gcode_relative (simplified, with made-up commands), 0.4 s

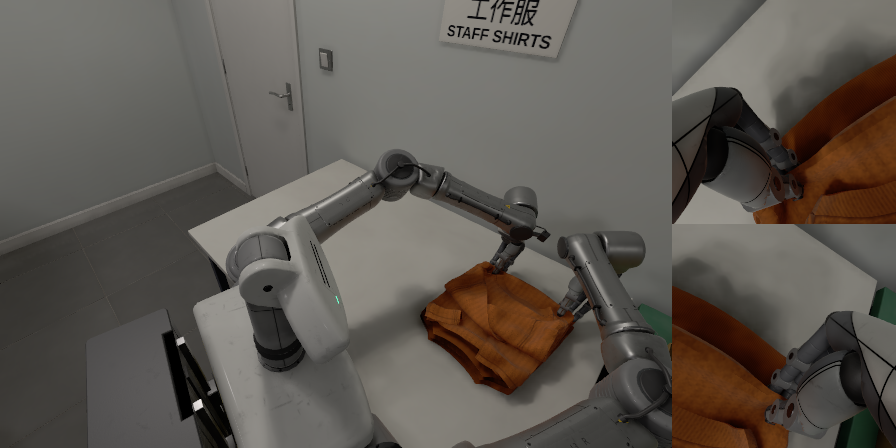R 766 -120 71, -47 -2 -88, 88 3 -47, 2, tips 16 37 135, 26 55 136, 8 56 137, -12 52 132. L 752 66 63, -47 -4 -88, -88 -10 47, 1, tips 16 -37 136, 26 -53 135, 7 -56 136, -11 -53 132. Base. Camera -3 -257 792, 40 67 -63, 85 -53 -2

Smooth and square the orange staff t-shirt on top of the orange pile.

T1 G91 G1 X9.7 Y0.0 Z2.6 A0.0 B0.0 C0.0 S0.0
T2 G91 G1 X10.8 Y0.2 Z1.9 A0.0 B0.0 C0.0 S0.0
